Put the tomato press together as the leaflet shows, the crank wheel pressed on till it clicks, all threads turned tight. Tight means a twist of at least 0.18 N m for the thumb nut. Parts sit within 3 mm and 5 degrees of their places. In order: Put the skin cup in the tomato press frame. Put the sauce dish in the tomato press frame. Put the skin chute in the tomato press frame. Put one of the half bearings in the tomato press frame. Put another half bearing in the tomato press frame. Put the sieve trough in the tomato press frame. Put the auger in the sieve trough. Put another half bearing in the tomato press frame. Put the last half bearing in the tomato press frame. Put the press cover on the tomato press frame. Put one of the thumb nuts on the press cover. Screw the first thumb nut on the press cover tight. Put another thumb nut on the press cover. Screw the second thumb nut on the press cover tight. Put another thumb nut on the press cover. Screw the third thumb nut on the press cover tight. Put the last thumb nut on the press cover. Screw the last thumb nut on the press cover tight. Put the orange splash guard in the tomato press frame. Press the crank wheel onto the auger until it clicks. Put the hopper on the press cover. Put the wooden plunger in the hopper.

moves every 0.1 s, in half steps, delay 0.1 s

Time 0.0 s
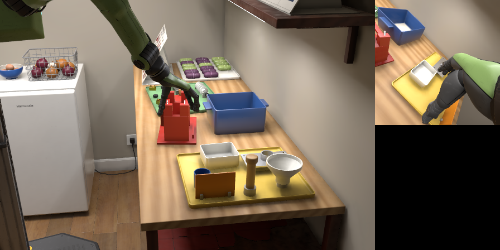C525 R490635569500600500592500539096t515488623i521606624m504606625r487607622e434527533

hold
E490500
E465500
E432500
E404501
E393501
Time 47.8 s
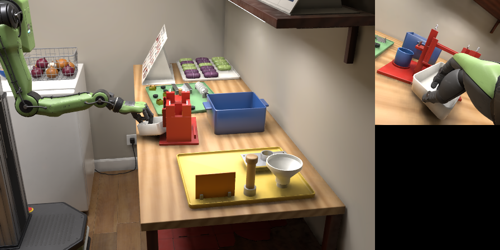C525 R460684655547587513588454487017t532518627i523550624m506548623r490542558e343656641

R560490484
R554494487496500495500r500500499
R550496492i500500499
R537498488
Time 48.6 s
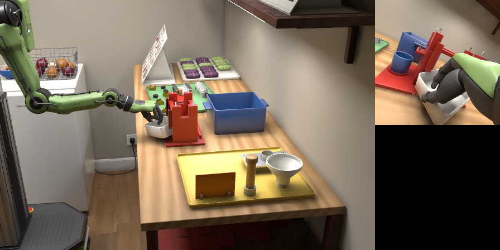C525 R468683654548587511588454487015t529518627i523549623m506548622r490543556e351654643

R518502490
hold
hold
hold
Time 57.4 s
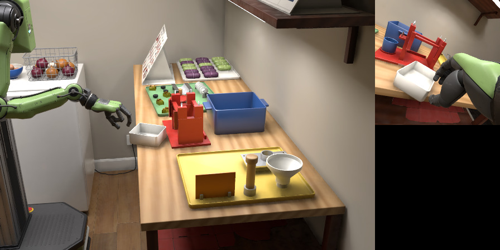C525 R430676627537593504591465476034t515522624i523571625m506572625r490540566e319646606

R433502423494524521500
R431496422494526521500
R430486425491528518500
R430478425488530517500
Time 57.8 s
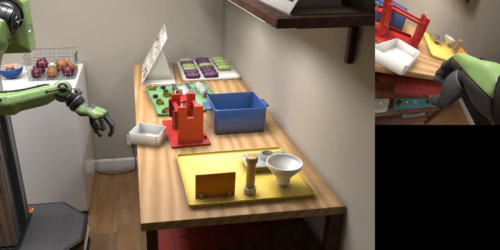C525 R413676608521598494589479459034t515522624i523571625m506572625r490540566e314630587

R433468431486532514500
R435462437482532510500
R443456446481530505500
R453458459483524501500
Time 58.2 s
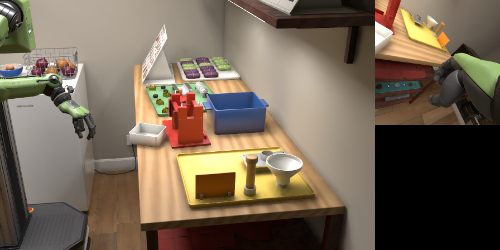C525 R401669595512598482580480444034t515522624i523571625m506572625r490540566e318606572

R471472477487514500500
hold
hold
hold
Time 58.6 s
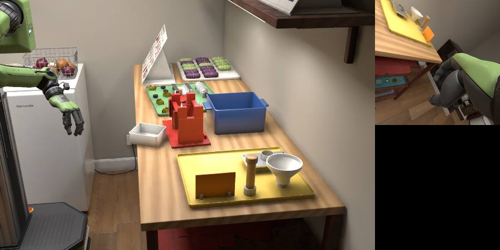C525 R396664591509596474575476439034t515522624i523571625m506572625r490540566e322598569

B500500501
B500500506
B500500517
B500500531
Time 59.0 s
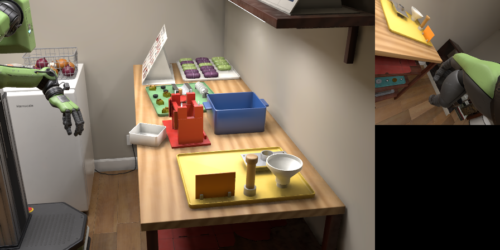C525 R397664592510596474576476439034t515522624i523571625m506572625r490540566e324598570

B500500543
R504500502 B500500554
B500500562
B500500569
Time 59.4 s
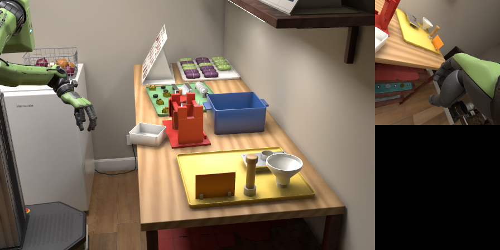C525 R409664605513596476583476450034t515522624i523571625m506572625r490540566e342599575

R499500503 B500500575
B500500579
B500500580
B500500579
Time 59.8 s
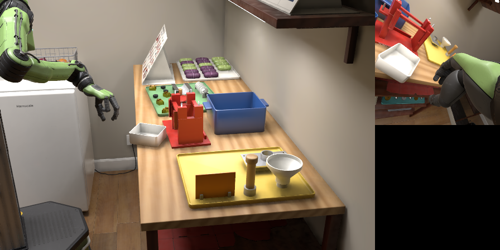C525 R427664635518596480593476472034t515522624i523571625m506572625r490540566e366600587

B500500576
B500500572
B500500564
B500500555
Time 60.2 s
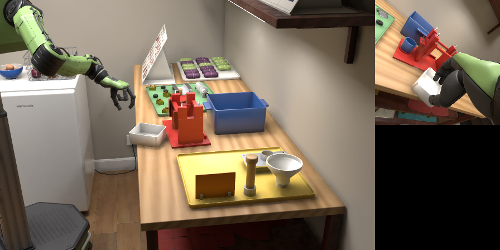C525 R436664660522596484597477490034t515522624i523571625m506572625r490540566e387600603

B500500545
B500500534
R500500498 B500500521
B500500509
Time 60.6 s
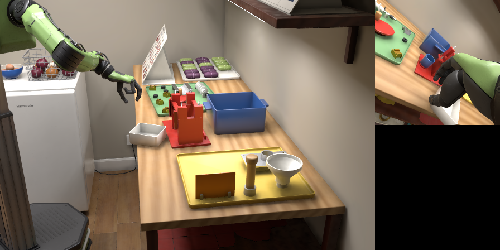C525 R438664676524596486597476502034t515522624i523571625m506572625r490540566e396600612

R498500496
R498500498
hold
hold
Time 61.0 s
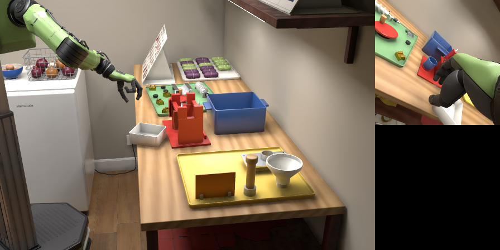C525 R439664677524596487597476503034t515522624i523571625m506572625r490540566e397598612

R500500500500500500500
R500508500e500508500
R500524500e500524500
R498540500e496544500
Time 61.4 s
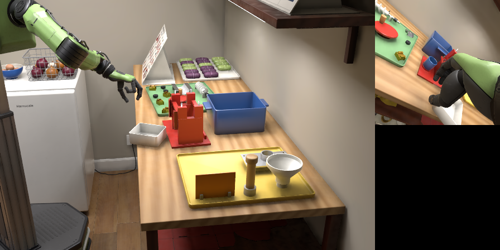C525 R439667677524596487597476503034t515522624i523571625m506572625r490540566e397600612

R498552502e492556498
R500556502e490562498
R500554502e492556498
R498548502e496550500
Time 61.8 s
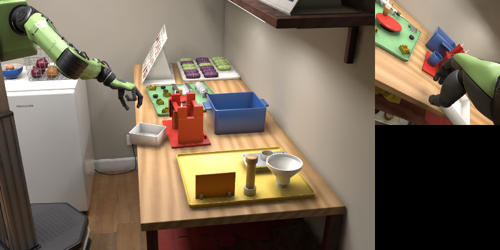C525 R439676677523596487597477503034t515522624i523571625m506572625r490540566e396612612

R498546502e500546500
R498542500e504540500
R498534500e512526502
hold
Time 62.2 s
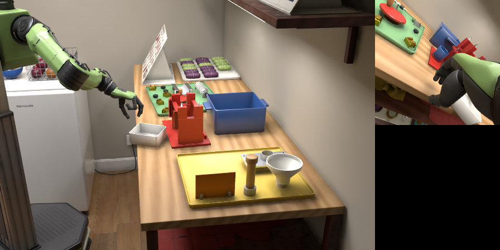C525 R439686677523596487597477503034t515522624i523571625m506572625r490540566e397620612

R500504500
hold
R500500500
hold
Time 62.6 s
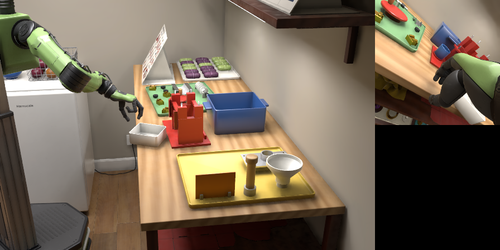C525 R438687677524596487597476503034t515522624i523571625m506572625r490540566e397621612

hold
R504478502494504496500
R508452504488510490500
R504432502484516490500
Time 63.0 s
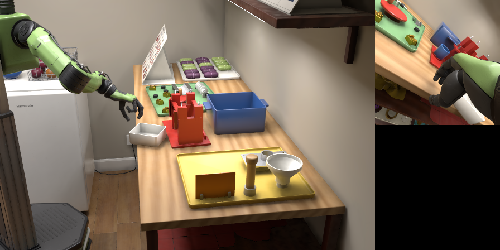C525 R439682677526595482596473501034t515522624i523571625m506572625r490540566e396625613

R500428492482520492500
R497454468482524494500
R497492440486528494500
R502518420488530490500
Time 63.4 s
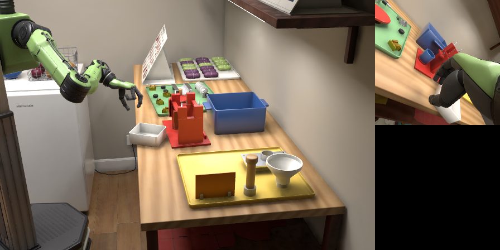C525 R439673673527591469594469490034t515522624i523571625m506572625r490540566e396630616

R504528412490528486500
R506526412492524484500
R508522414492522480500
R510514424492518480500
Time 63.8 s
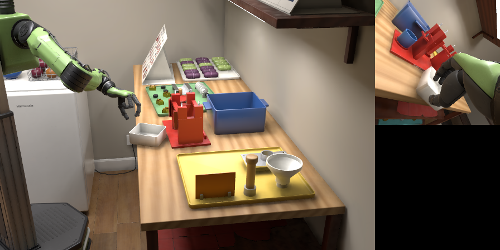C525 R440678652530585457586456474034t515522624i523571625m506572625r490540566e401614613

R510510436494512482500
R505504460496508488500
R502500484
hold
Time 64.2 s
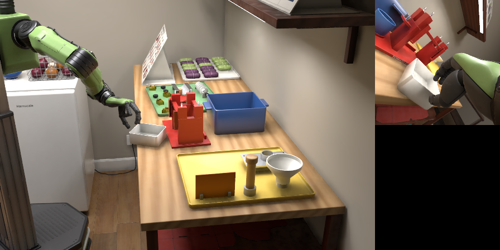C525 R442679643535580452579447470034t515522624i523571625m506572625r490540566e404608615

R498500500500500500500
hold
hold
R502504512502496504500
